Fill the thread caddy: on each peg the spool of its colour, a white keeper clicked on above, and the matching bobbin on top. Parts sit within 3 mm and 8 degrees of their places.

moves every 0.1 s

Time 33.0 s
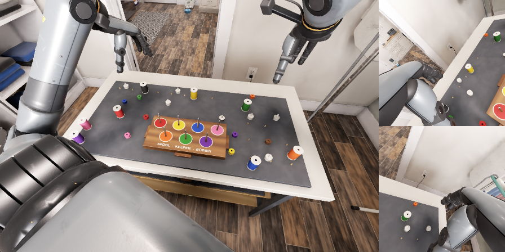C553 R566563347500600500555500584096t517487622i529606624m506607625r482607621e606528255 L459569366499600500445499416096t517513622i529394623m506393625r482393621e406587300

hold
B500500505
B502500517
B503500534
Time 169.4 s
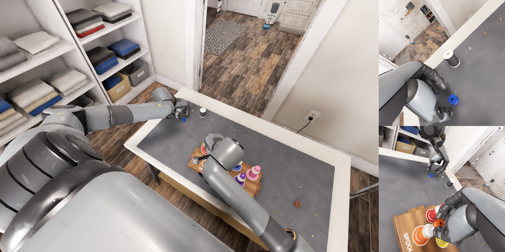C553 R523647327499600500493500600013t517532624i525562625m506561625r486542557e576616229 L493667395500600500435500424037t516480624i526426625m506426625r487460566e420586315

R500503499 L504503498t500496500i500505500m500505500
R500505498 L507507496t501495499i500502499m500502499
R501505498 L505511497t500498500i500502500m500502500
R501505499 L502514498t500499500i500501500m500501500
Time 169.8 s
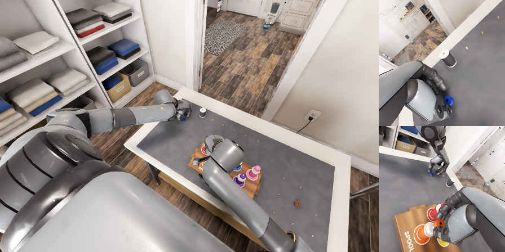C553 R523649326500600500493500600013t517532624i525562625m506561625r486542557e576616228 L495670394500600500435500424031t517476623i526429624m506429624r487460566e421588315

R500506499 L501512499t500496500i500503500m500503500r500500499
R499505500 L500508500t500501500i500499500m500501500r500500501
R500503500 Lt500496500i500502500m500502500r500500499
Lt500501500i500501500m500501500r500500501
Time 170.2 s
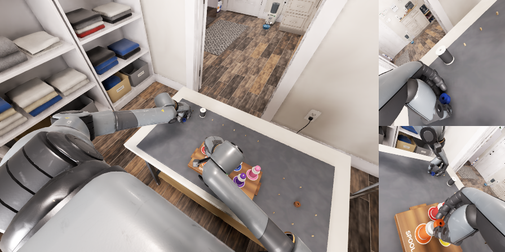C553 R523651326500600500493500600013t517532624i525562625m506561625r486542557e576617227 L495674393500600500435500424029t517475623i526430624m506430624r487460567e423590314

Li500501500
hold
R500500500t500508498i500495499m500496499 L500500500t500498500i500502500m500502500
R499504500t500503500i500498500m500499500 L500500500500499500500t500496500i500504500m500505500
R499507499t500499500i500501500m500501500 L500500500500498500500t500496500i500504500
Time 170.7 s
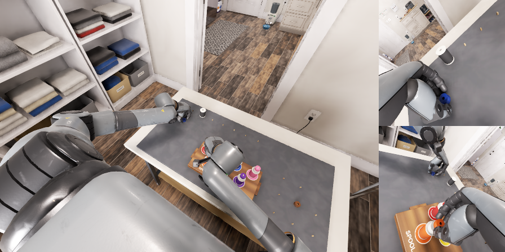C553 R523652326500600500493500600013t516532624i525562625m506561625r486542557e576617227 L495673394500600500435500424024t517474623i525433624m506433624r487460567e423591314

R499506499t500499500i500501500 Lt500496500i500504500m500505500
R500504500t500498499i500502499m500502499 Lt500496500i500504500m500505500
R500502500t500498500i500502500m500502500 Li500504500m500505500
Rt501494500i501506500m500506500r500499502 Lt500499500i500505500m500505500
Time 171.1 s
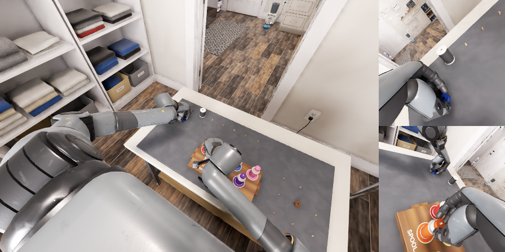C553 R523654326500600500493500600017t516530624i525564624m506563624r486542557e575617227 L495673394500600500436500423016t517470624i525437625m506438625r487460567e423591314

Rt501490500i501509500m500510500r500499505 Lt500498500i500501500m500501500
Rr500498506 Lt501493498i500502499m500501498r500500498
Rt500495500m500505500r500499506 Lt501489497i500503499m500503498r500500497
Rr500499505 Lt501489497
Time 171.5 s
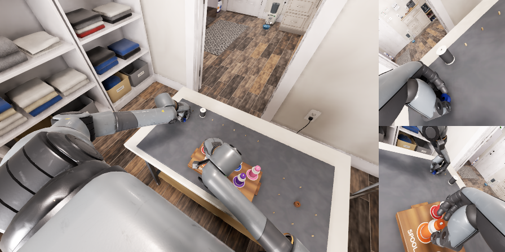C553 R523654326499600500493500600036t517521624i526573624m506573625r487540563e575617227 L495673394500600500436500423014t517469623i525438625m506439624r487460565e423591314

R500495500t500497500i500503500m500503500r500500504 L501495499i500505498m500505498r500500497
R501485500500501500500t500496500i500504500m500504500 L502485497i500506498r500500497
R507477497500502500500 L508476491500501500500r500500497
R520474491500503499500 L517473480500503500500r500500497
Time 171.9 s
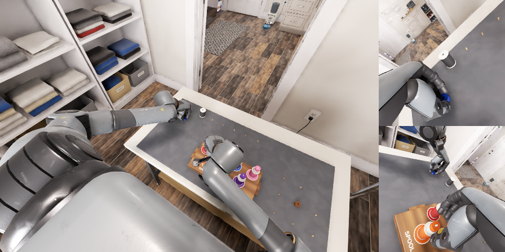C553 R523649326499600500494500600042t517518624i526576624m506576625r487540566e576617227 L495669392500600500436500423013t517468623i525438624m506440624r487460562e420589314

R534476486500504499500 L527473469500504500500
R543482484500505500500e523497480 L532477463500504500500r500500497
R547487482499506500500e524496476 L535480461499504500500
R548491482499507500500e521495473 L535483460499505500500
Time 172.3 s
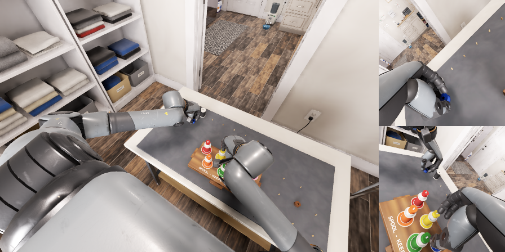C553 R541639319500600500501500600044t517517624i526577624m506577625r487540566e585615219 L509657377500600500431500427013t517468623i525438624m506440624r487460559e418589312

R547493482500507500500 L534484460500505500500r500499499
R547495482500507500500 L534486460500505500500
R548497481499507500500 L535487459499506500500e512509502
R548498481499506500500 L536488459499506500500r500499499e515509504
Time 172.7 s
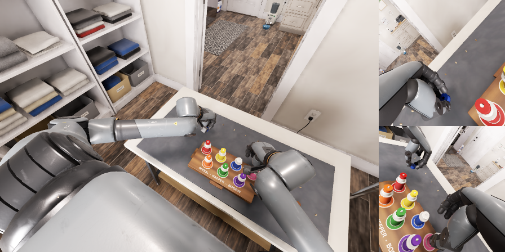C553 R562637311499600500512500599044t517517624i526577624m506577625r487540566e592613206 L524651360500600500426500433013t517468623i525438624m506440624r487459558e422593312

R548499481500506499500 L535490459500505500500
R548501482500506499500 L535490459500505500500
R545502483500506500500 L536490459499505500500
R540503484500505500500 L536492459499505500500
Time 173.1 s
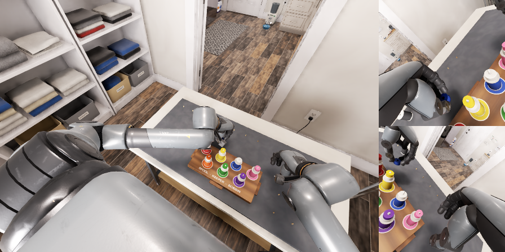C553 R582637303499600500521500598044t517517624i526577624m506577625r487540566e597608193 L539647342500600500421500438013t517468623i525438624m506440624r487458557e431599312

R533505487500504499500 L534494460500505500500
R523507491 L530496464500504500500e526512500
R513507495499501500500 L525499471500503499500e523509499
R505503499500501500500 L517503480
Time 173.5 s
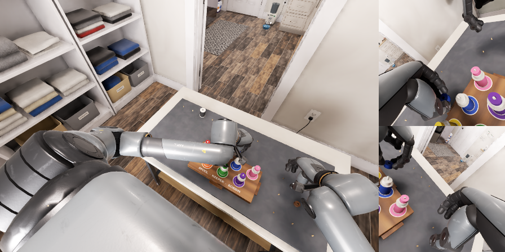C553 R593640299500600500524500597044t517517624i526577624m506577625r487540566e598605187 L553645327500600500418500443013t517468623i525438624m506440624r487458557e442605312

L509505489499501500500
R499500500 L503503495
hold
L500500500
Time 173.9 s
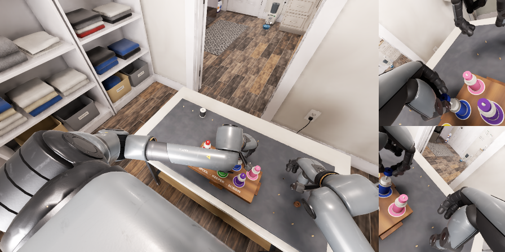C553 R594640299500600500525500597044t517517624i526577624m506577625r487540566e598605186 L555646324500600500417500444013t517468623i525438624m506440624r487458557e444606311

hold
L500501500
L498504500
L498506500
L498505500
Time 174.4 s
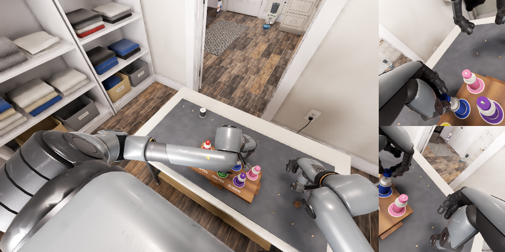C553 R593640299500600500525500597044t517517624i526577624m506577625r487540566e598605186 L555648324500600499417500444013t517468623i525438624m506440624r487458557e444607311

L499505500
L500506500501500500500
L500505499
L500502499
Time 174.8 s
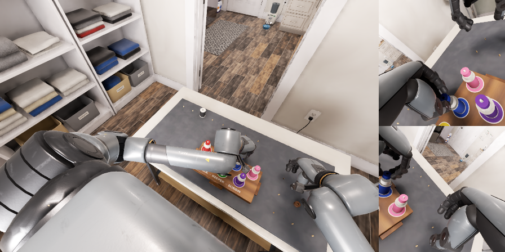C553 R593640299500600500525500597044t517517624i526577624m506577625r487540566e598605186 L555650324500600500417500444013t517468623i525438624m506440624r487458557e444607310

hold
hold
L500504501t500495498i500503499m500502499
L500508501t500499500i500501500m500501500
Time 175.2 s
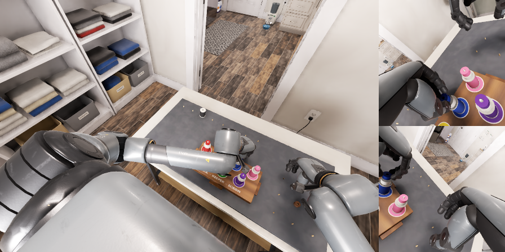C553 R593640299500600500525500597044t517517624i526577624m506577625r487540566e598605186 L555651324500600500417500444014t517469623i525438624m506439624r487458557e444607310

L500507500t500501500i500499500m500499500
L500503500t500501500i500498500m500498500
L500501500t500502500i500497500m500497500
Lt500502500i500497500m500497500
